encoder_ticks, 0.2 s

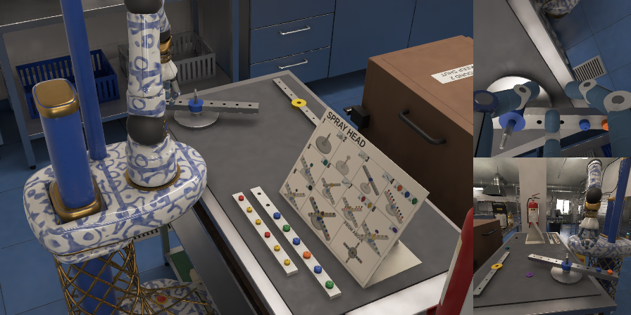R joints -53 8 11 128 -3 44 -54, 211 301 149, 1 0 -100, -50 87 0, 32, tips 0 -24 147, 21 12 147, -21 12 147. Torso joints 578. Base. Camera -294 -1322 1206, 34 72 -61, 90 -43 0
1441,2139,2172,3502,2018,2548,1437,32,0,-24,147,21,12,147,-21,12,147,578,0,0,2048

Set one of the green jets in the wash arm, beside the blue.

1470,2133,2158,3516,2023,2539,1392,32,0,-23,147,21,12,147,-20,12,147,578,0,0,2048
